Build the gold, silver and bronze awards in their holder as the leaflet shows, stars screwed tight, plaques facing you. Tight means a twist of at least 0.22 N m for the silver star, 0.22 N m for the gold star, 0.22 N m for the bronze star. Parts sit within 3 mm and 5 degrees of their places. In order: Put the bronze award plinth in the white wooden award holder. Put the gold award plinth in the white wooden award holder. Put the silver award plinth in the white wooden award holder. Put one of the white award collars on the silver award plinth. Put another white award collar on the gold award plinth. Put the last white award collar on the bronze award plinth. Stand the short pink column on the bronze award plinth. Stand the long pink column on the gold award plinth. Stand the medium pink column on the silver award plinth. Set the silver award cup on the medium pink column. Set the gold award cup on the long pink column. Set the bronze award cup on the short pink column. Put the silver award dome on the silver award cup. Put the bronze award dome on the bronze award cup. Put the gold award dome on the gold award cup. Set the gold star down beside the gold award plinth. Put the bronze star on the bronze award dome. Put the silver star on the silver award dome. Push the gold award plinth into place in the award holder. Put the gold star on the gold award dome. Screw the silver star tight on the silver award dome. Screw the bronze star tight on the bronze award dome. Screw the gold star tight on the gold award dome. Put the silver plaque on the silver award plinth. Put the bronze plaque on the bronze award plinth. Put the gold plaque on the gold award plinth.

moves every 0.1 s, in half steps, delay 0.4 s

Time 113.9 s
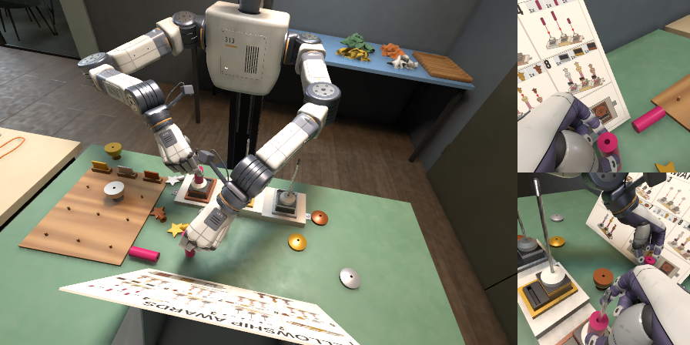C544 R472625379541590517537501407023t516520624i515573626m506544574r490540566l478540559e384597451 L475634330459589519540500591011t515472624i515436625m506456569r490460561l479460555e554582408

L548408557500534500500m500500497l500499498e560468514
L548408559501536501500m500499498r499499499l500499499e553470516
L548404557501536501500e545464515
L549410558501536499500
L548406557501534499500r500498499l500499499
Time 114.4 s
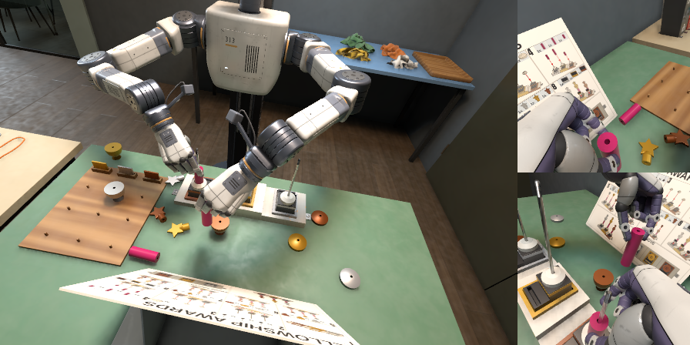C544 R472625379541590517537501407023t516520624i515573626m506544574r490540566l478540559e384596451 L485613342464590527560500580011t515472624i515436625m506456565r490459557l479460552e570571409

L546406558503534500500
L549406558501534501500
L547412555501534501500e518468513
L541420549500530500500
L531438539501524499500
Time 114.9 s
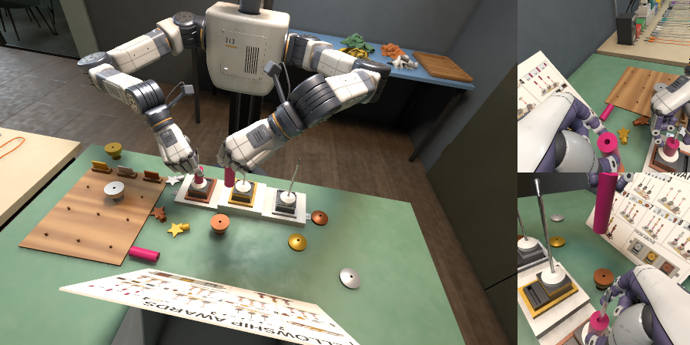C544 R472625379541590517537501407023t516520624i515573626m506544574r490540566l478540559e384597451 L497591356473590535580500560011t515472624i515436625m506455563r490457556l478458551e581564413

L522456526501516499500
L511478512
L504492504501504501500
hold
hold
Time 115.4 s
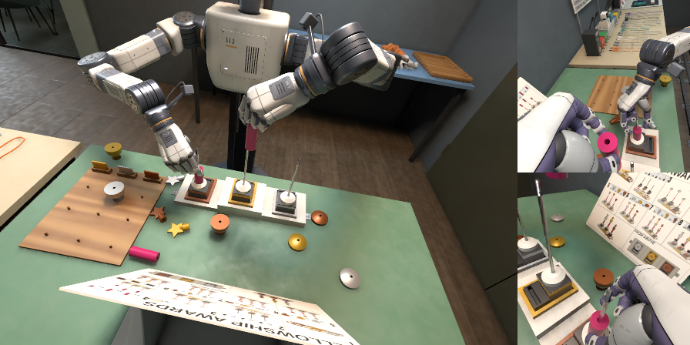C544 R472625379541590517537501407023t516520624i515573626m506544574r490540566l478540559e384597451 L507573368482590541592500540011t515472624i515436625m506455563r490457556l478458551e586557416

L500500500501500499500
hold
hold
L493502513
L488504525
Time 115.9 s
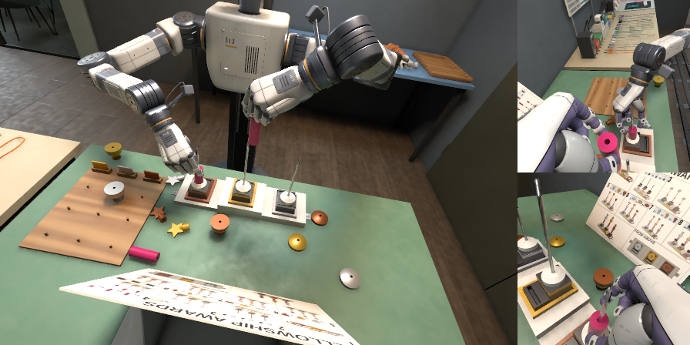C544 R472625379541590517537501407023t516520624i515573626m506544574r490540566l478540559e384597451 L508571369483589542593500537011t515472624i515436625m506455563r490457556l478458551e586556416

L485506531
L488506528501500501500
L491510517
L497514506
L500516500
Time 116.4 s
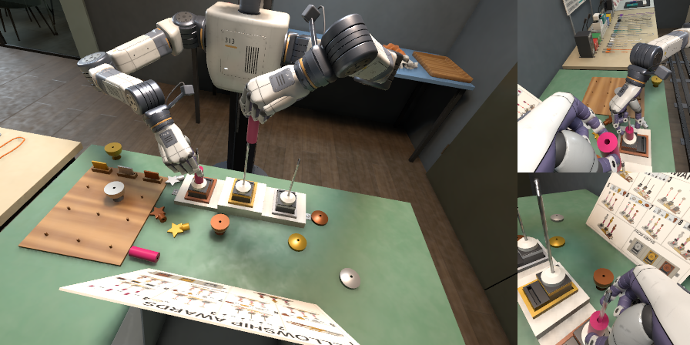C544 R472625379541590517537501407023t516520624i515573626m506544574r490540566l478540559e384597451 L507571372483589542593500537011t515472624i515436625m506455563r490457556l478458551e587556417

L500518500
L500528500t500489497e508508503
L500544500e511514503
L500566500e518528505
L500584500e517536503
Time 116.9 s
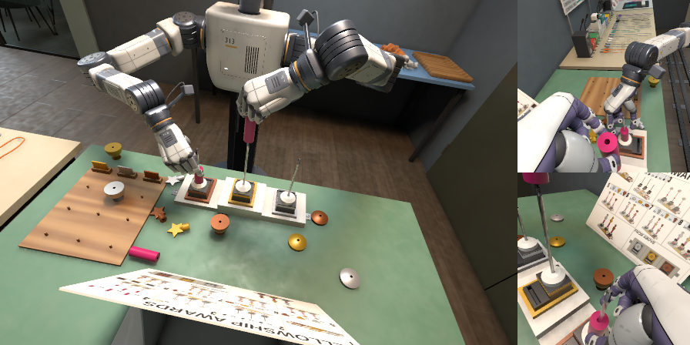C544 R472625379541590517537501407023t516520624i515573626m506544574r490540566l478540559e384597451 L505574375483589543593500537011t515472624i515436625m506455563r490457556l478458551e589558417

L501594499
L501598499
L500598500
L500592500
L500578500e508534503
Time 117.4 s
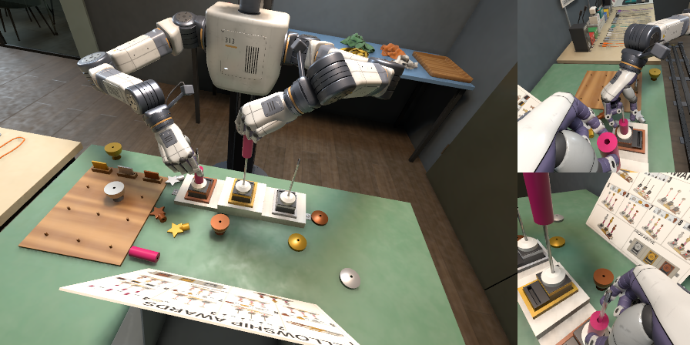C544 R472625379541590517537501407023t516520624i515573626m506544574r490540566l478540559e384596451 L505588375483589543593500537011t515472624i515436625m506455563r490457556l478458551e592563418

L500560500e507522502
L500540500e504512502
L501526501
L500510500
hold
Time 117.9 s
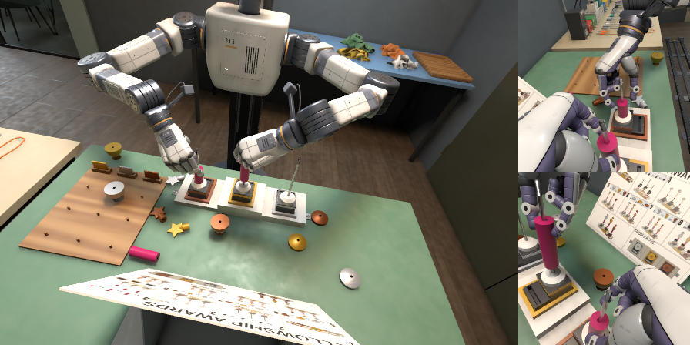C544 R472625379541590517537501407023t516520624i515573626m506544574r490540566l478540559e384597451 L505610374483589543593500537011t515472624i515436625m506455563r490457556l478458551e594574418

hold
hold
hold
R486492494 Lt500494499i501506499
R469482488 Lt499500500i500500501
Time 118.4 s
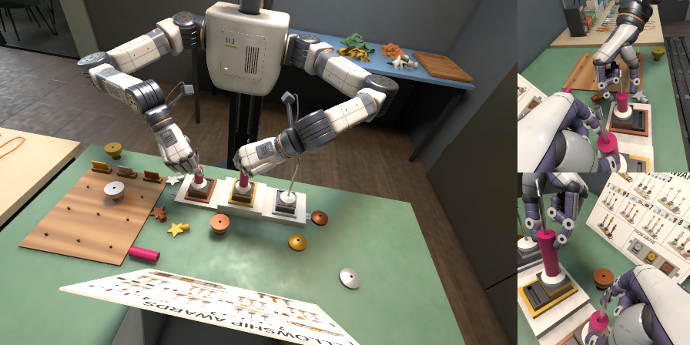C544 R472625379541590517537501407023t516520624i515573626m506544574r490540566l478540559e384597451 L505614375483589543593500537011t515472624i515436625m506455563r490457556l478458551e595576418

R447460487 Lt500502500i500498500
R439444494 Lt500504500i500496500
R460428524 Lt500508500i500492499m500500502r500501502l500501501
R490424556 L500498500m500501505r500504504l501503503
R518422580 L501482499t501504500m500500506r500501505l500502504
R531428586 L504466493m500500506r500501503l501501506
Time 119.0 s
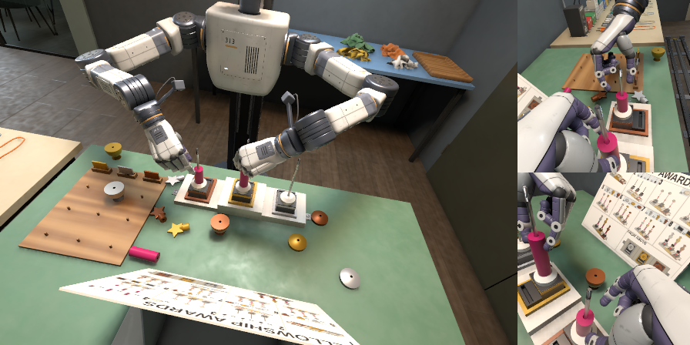C544 R465620377541590517537501407023t516520624i515573626m506544574r490540566l478540559e382595452 L505614375483589543593500537014t514474624i515434626m506455563r490457556l478458551e595576418

R544448579 L518460464497498500500m500500506r500499505l501501505
R553470568 L537470435499494499500t500499500
R552492547 L562484417497484497500l500500502
R543502525 L579496420497474497500m500500501r500500502e510490505
R524504511 L597502433495466494500m500500501l500500501e536486521
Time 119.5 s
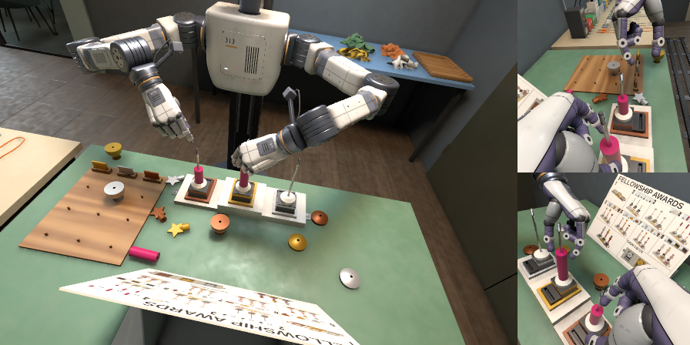C544 R465602392541590516537500407023t516520624i515573626m506544574r490540566l478540559e376587457 L506610374483589543593500537024t515480624i515427625m506456570r490459561l478460556e595575418

R510502505 L605504451496462493500r500501501e550486530
L612504476495460491500r500501501
L613504498495462494500
L614504522495464494500
L609504540495466494500
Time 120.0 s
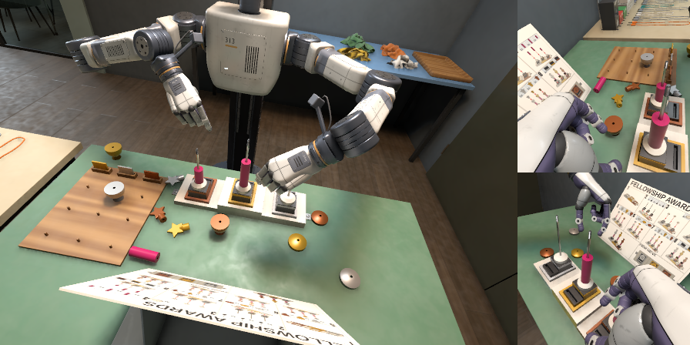C544 R475601401541590517537501407023t516520624i515573626m506544574r490540566l478540559e378585455 L523608356478590537584499554023t515479624i515426625m506456574r490459565l479461559e595572419

L600504554496468493500
L586504556497474494500
L562502546499480496500
L540502531499488499500
L519500515
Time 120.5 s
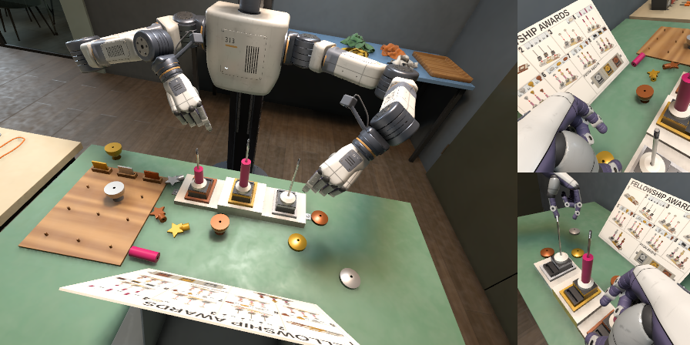C544 R475601401541590517537501407023t516520624i515573626m506544574r490540566l478540559e378585455 L550609358473593525564498577023t515479624i515426625m506456574r490460566l479461559e615571434

L507500504500498500500
L500500500
hold
hold
hold
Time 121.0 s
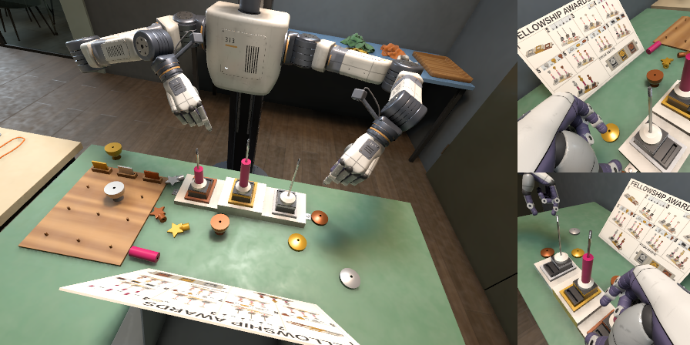C544 R475601401541590517537501407023t516520624i515573626m506544574r490540566l478540559e378585455 L562609366472594520553498584023t515479624i515426625m506456574r490460566l479461559e626572449

R506500500503502494500
R514498498507502487500
R524498496516504479500e506506495
R534496495522508471500e506506495 Le500492503
R543492493529512461500e506510495 L500500500
R548484487537514452500e512520492
R549478479545518443500e512522492
R548470466554524435500e512522492
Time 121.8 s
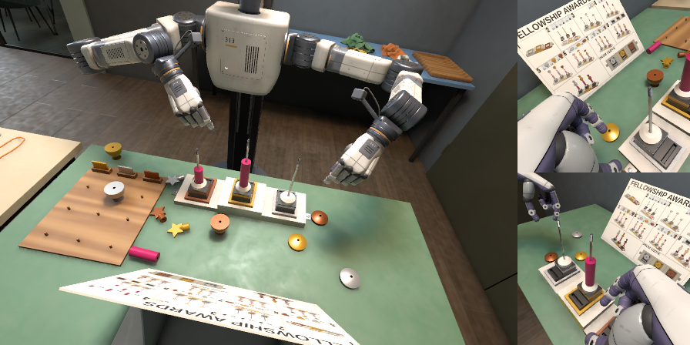C544 R478600401548586521536502407023t516520624i515573626m506544574r490540566l478540559e378587454 L562609366472594520553498585023t515479624i515426625m506456574r490460566l479461559e626572449

R544462450561532428500e517528489
R533450430570538420500e517526489
R517442407579542415500e522528488
R496438385587546409500e525520482
R474438365593548404500e527516480
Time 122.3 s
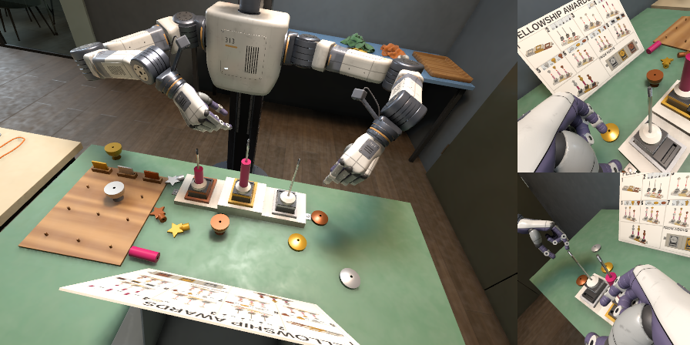C544 R490595397580549535528520406023t516520624i515573626m506544574r490540566l478540559e381590452 L561610367472594520553497585023t515479624i515426625m506456574r490460566l479461559e626571449

R451446346601552397500
R427462335605552393500
R404488335605552387500
R386518338605554381500
R374548349604554377500
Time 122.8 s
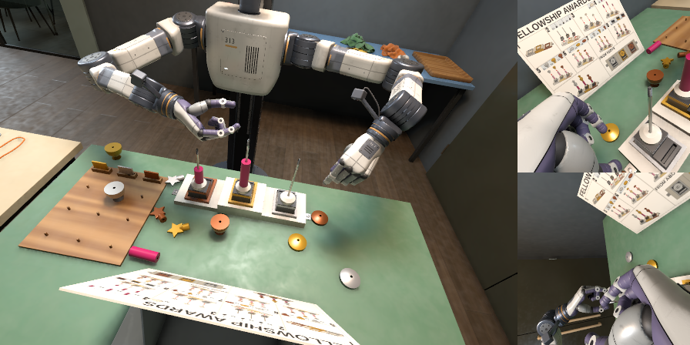C544 R493577373593465506528560425023t516520624i515573626m506544574r490540566l478540559e386596448 L561610366472594520553497585023t515479624i515426625m506456574r490460566l479461559e626571449

R374570369600556373500
R381584395591556372500
R397588423583556372500e538488473
R414586449571556375500e533484477
R434578471563556380500e532478475
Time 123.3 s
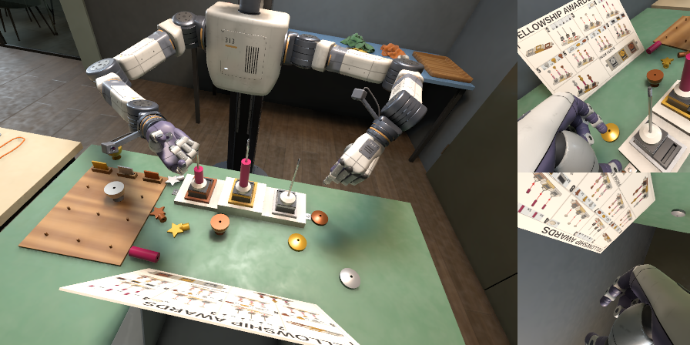C544 R467575331520436426570562465023t516520624i515573626m506544574r490540566l478540559e395598442 L561609366472594520553498585023t515479624i515426625m506456574r490460566l479461559e626571449

R452576487558558384500e533478477
R472570499554558391500e533476480
R488564511550558398500e533476480
R499558520545558408500e530478482
R508546526541556418500e527478482
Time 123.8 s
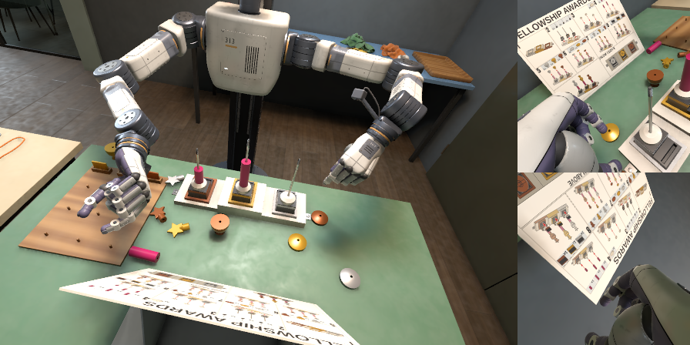C544 R440599312449516415586499448023t516520624i515573626m506544574r490540566l478540559e403595436 L561609366472594520553498585023t515479624i515426625m506456574r490460566l479461559e626571449

R515538527537554426500e524480488
R519528526533550436500e524482488
R523520525530544444500e523484489
R522514523528540451500e520484492
R521508522522534460500e516488491
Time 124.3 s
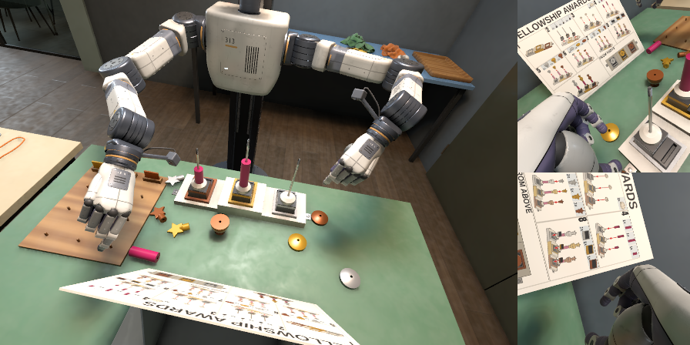C544 R437617317462584461536474410023t516520624i515573626m506544574r490540566l478540559e411590432 L562610366472594520553497585023t515479624i515426625m506456574r490460566l479461559e626571449

R518504516518528469500e513486493
R515504513515520478500
R510502510510514485500
R505500506506508492500
hold
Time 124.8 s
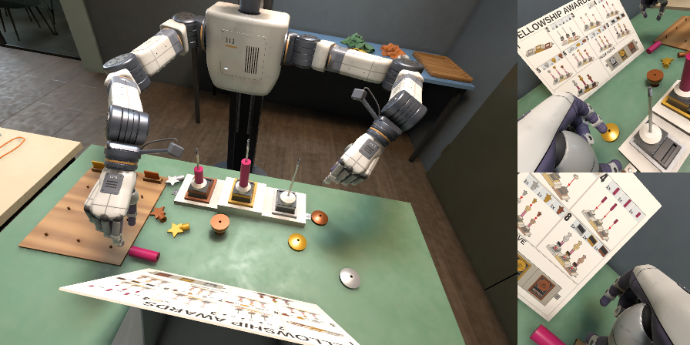C544 R444623324497600491492491401023t516520624i515573626m506544574r490540566l478540559e415586429 L562609366472594520553498585023t515479624i515426625m506456574r490460566l479461559e626571449

hold
hold
R500512500t500498500i500502499
R500528500
R500552500i500502500
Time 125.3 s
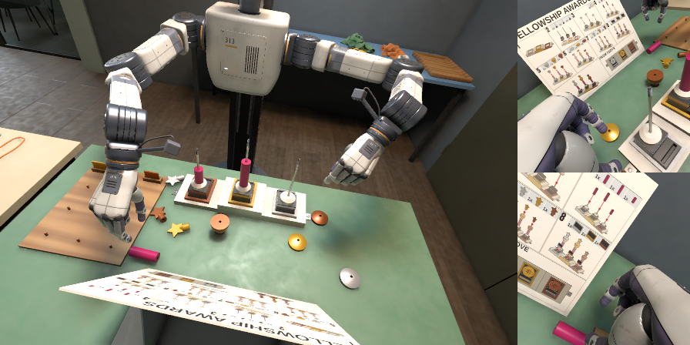C544 R446623327509600498480500402023t516520624i515573626m506544574r490540566l478540559e417585429 L561609366472594520553498585023t515479624i515426625m506456574r490460566l479461559e626571449

R500566500
R500574500
R500570500
R500554500
R500536500
R499518499
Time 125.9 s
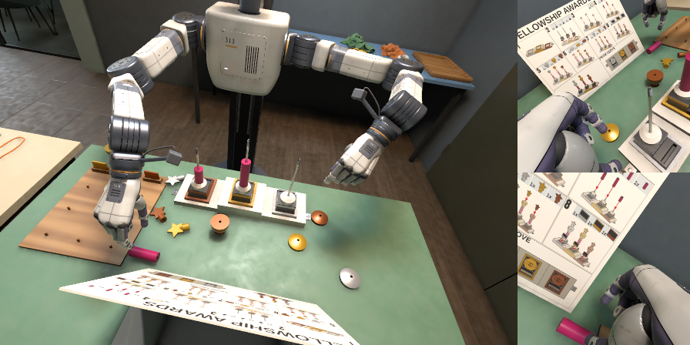C544 R446632327508600498480500402026t515518624i515576625m506544574r490540566l478540559e417589429 L562609366472594520553498585023t515479624i515426625m506456574r490460566l479461559e626571449

hold
R500500500
hold
hold
R500512500
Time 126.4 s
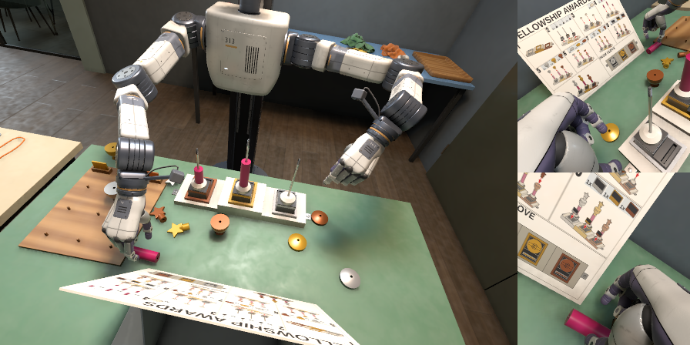C544 R446643326508600498480500402026t515518624i515576626m506544574r490540566l478540559e419595430 L562609366472594520553498585023t515479624i515426625m506456574r490460566l479461559e626571449

R501526501
R501542501
R503548500500498500500t500501500i500499500
R501546501t500505499i500495499m500500499r500500499
R501534501t500503500i500497500m499500500r500500501
Rt500504500i500496500m500500499r500500499
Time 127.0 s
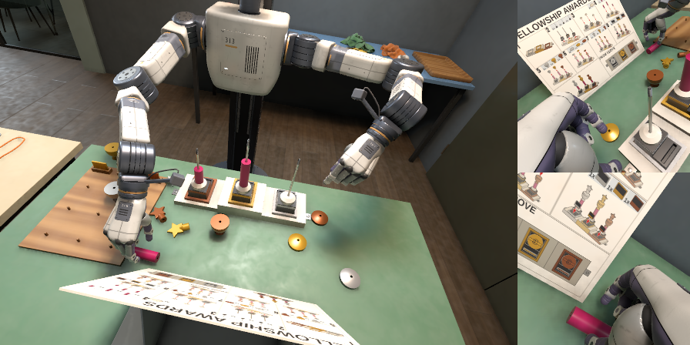C544 R446647327508600498480500402026t515518624i515576626m506544574r490540566l478540559e419596430 L562609366472594520553498585023t515479624i515426625m506456574r490460566l479461559e626571449

R500508500t500498500i500501500m500500501r500500501
R500500500t500503500i500496500m501500500r500500499
Rt499503500i499496500m500500501r500500501
hold
Rt500503500i500495500
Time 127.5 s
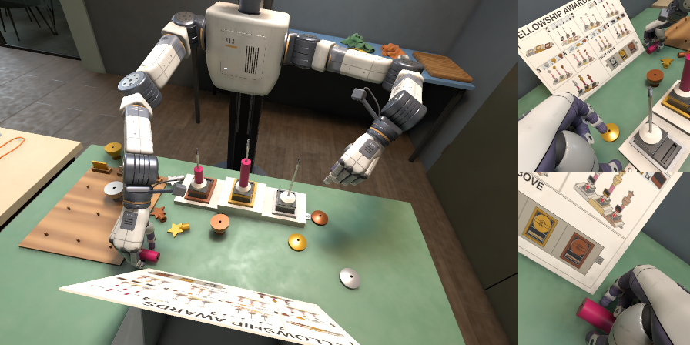C544 R447655327508600498481500402020t516522624i516572625m506543573r490540566l478540559e421600431 L561609366472594520553498585023t515479624i515426625m506456574r490460566l479461559e626571449

Rt500503500i500495500
Rt500503500i500495500
Rt500503500i500495500
Rt500501500i500498499
Rt500505499i501494498m500500499r500500498
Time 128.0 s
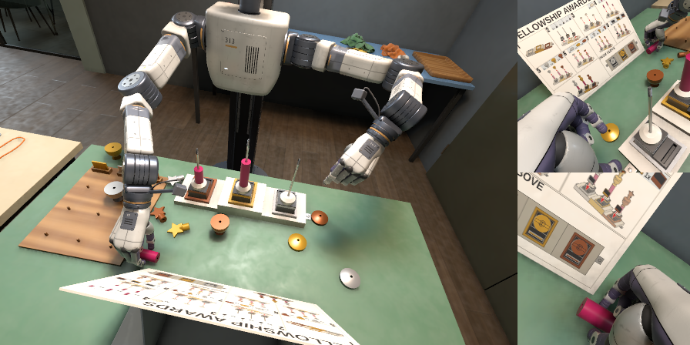C544 R447655327508600498481500402014t515526624i515567625m506543574r490540567l478540559e421600431 L561609366472594520553498585023t515479624i515426625m506456574r490460566l479461559e626571449

Rt501509498i502490497m500500497r500500497l501500498
Rt501511497i502490497
R500498500t501512497i501490497m500500497r500500497l501500497e496492498
R500482500m500500497r500500497
R504462502499500496500i501490497m500500497r500500497l500500498
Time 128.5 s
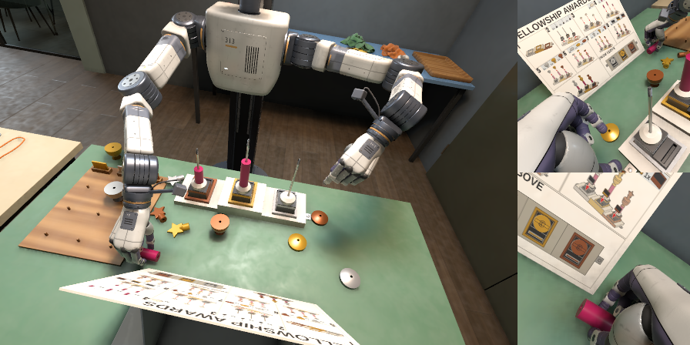C544 R447655327508600498481500402011t515527624i515563625m506544574r490540566l478540559e421600431 L561609366472594520553498585023t515479624i515426625m506456574r490460566l479461559e626571449

R528444512493502487500m500500497r500500497l500500498
R553432524489506477500
R570428533488508470500m500500497r500501497l500501498
R578426536485508464500
R582426538484508463500m500500497r500501498l500501498
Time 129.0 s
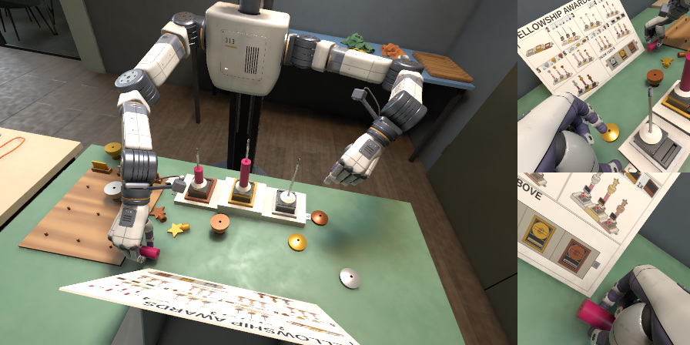C544 R447650327510599498481500402010t515528624i515563625m506544569r490540561l479540555e420598430 L562609366472594520553498585023t515479624i515426625m506456574r490460566l479461559e626571449

R582428538484510463500e477510513
R581428536485510464500m500501498r499501498l500501498e488512511
R584430536484508463500e498518507
R585430538484508463500e505524506
R584430536484508463500m500500499r500502499
